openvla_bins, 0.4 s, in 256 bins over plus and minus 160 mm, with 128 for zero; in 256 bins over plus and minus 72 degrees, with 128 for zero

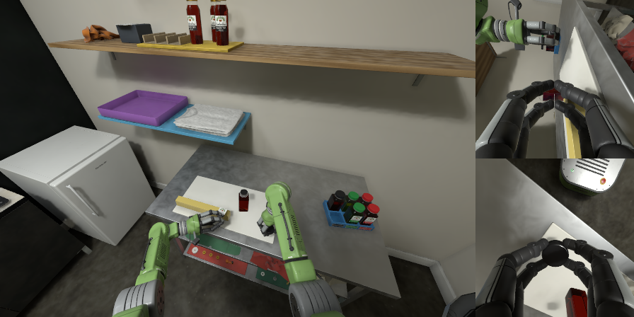R 145 316 785, 0 76 65, -94 21 -25, 21, tips 19 -17 146, 18 20 146, -18 21 146, -18 -19 146. L -82 280 806, 94 -13 33, -9 82 57, 0, tips 19 5 146, 18 -8 146, -18 -7 146, -18 6 146. Base. Camera 826, 0 -76 -65

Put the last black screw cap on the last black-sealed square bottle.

102 70 118 127 103 107 12 128 128 128 128 128 128 128 128 128 128 128 128 109 96 89 150 132 148 0 128 128 128 128 128 128 128 128 128 128 128 128 128 128 128
